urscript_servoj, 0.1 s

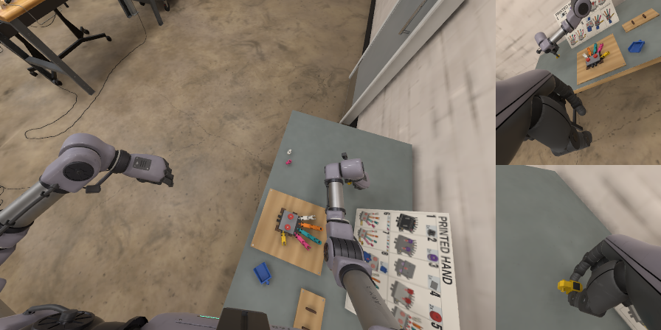R joints 22 11 63 -26 -80 86, 520 -468 56, 0 2 -100, 7 -100 -2, 3, tips 13 35 124, 22 61 125, 5 44 69, -11 40 61, -27 38 56. L joints -2 73 132 102 -73 -46, 352 309 299, 0 0 -100, -9 100 0, 13, tips 15 -27 124, 22 -66 125, 5 -44 74, -11 -40 66, -27 -38 59. Torso joints 604. Base. Camera 218 6 843, 39 4 -92, 11 -99 0
servoj([0.3810, 0.1848, 1.0920, -0.4591, -1.4027, 1.4964]) # right
rq_move(248) # right
set_thumb([0.013, 0.035, 0.124]) # right
set_index([0.022, 0.061, 0.125]) # right
set_middle([0.005, 0.044, 0.069]) # right
set_ring([-0.011, 0.040, 0.061]) # right
set_little([-0.027, 0.038, 0.056]) # right
servoj([-0.0339, 1.2736, 2.3106, 1.7779, -1.2795, -0.7992]) # left
rq_move(221) # left
set_thumb([0.015, -0.027, 0.124]) # left
set_index([0.022, -0.066, 0.125]) # left
set_middle([0.005, -0.044, 0.074]) # left
set_ring([-0.011, -0.040, 0.066]) # left
set_little([-0.027, -0.038, 0.059]) # left
set_torso([0.604])
set_base([0.000, 0.000, 0.0000])

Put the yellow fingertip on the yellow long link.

servoj([0.2353, 0.2117, 1.3701, -0.3686, -1.5345, 1.4189]) # right
rq_move(255) # right
set_thumb([0.017, 0.047, 0.119]) # right
set_index([0.021, 0.048, 0.120]) # right
set_middle([0.005, 0.044, 0.067]) # right
set_ring([-0.011, 0.040, 0.060]) # right
set_little([-0.027, 0.038, 0.055]) # right
servoj([-0.0377, 1.2787, 2.3126, 1.7790, -1.2738, -0.7996]) # left
set_index([0.022, -0.067, 0.125]) # left
set_ring([-0.012, -0.040, 0.065]) # left
set_little([-0.027, -0.038, 0.060]) # left
set_base([0.000, 0.000, 0.0003])
